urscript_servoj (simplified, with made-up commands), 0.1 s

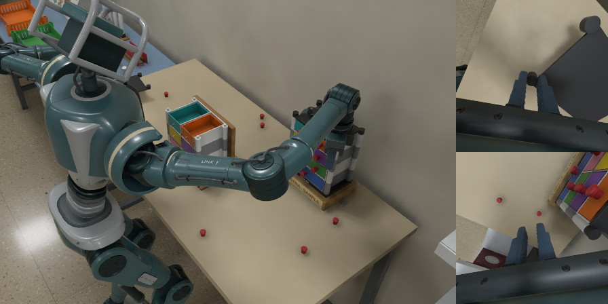R joints 120 61 -111 77 -77 99 65, 488 -435 257, -1 0 -100, 77 64 0, 16. L joints 102 115 -110 126 -100 85 -56, 238 474 72, 0 1 -100, 93 36 1, 17. Torso joints 402. Base. Camera -294 -984 1088, 46 59 -66, 80 -61 2
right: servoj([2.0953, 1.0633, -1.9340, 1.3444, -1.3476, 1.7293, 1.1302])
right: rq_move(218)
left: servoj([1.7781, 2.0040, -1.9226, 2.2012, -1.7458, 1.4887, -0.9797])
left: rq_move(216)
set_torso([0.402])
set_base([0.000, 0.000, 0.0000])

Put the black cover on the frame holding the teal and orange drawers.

right: rq_move(216)
left: servoj([1.7835, 2.0073, -1.9166, 2.2043, -1.7431, 1.4977, -0.9802])
left: rq_move(254)
